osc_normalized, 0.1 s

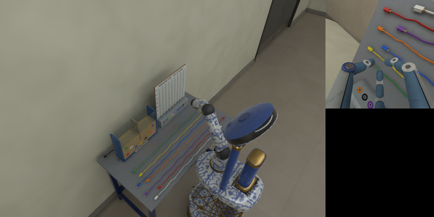R 486 -368 138, -1 -57 -82, 0 82 -57, 26, tips 0 -21 147, 18 11 147, -18 11 147. Base. Camera -269 986 1768, 47 -50 -72, -75 -66 -3

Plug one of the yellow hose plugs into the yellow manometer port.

[0.044, -0.082, -0.095, -0.045, -0.001, -0.003, 0.63, 0.000, 0.000, 0.000, 0.000, 0.000, 0.000, 0.000, 0.000, 0.000, 0.000, 0.000, 0.000]
